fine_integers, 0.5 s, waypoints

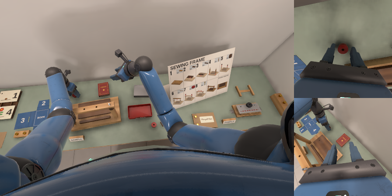R 554 105 242, 38 64 -67, 86 -51 0, 40. L 589 425 23, 0 0 -100, -34 -94 0, 48. Base. Camera 94 -7 828, 45 -5 -89, -12 -99 0
55377,10525,24174,-22138,-12645,-9895,4044,58945,42543,2320,30940,-5351,-12,4821,0,0,0

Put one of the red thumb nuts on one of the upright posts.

55343,10514,24249,-22128,-12632,-9888,4044,58945,42543,1720,30946,-5421,-86,1821,5,-15,0
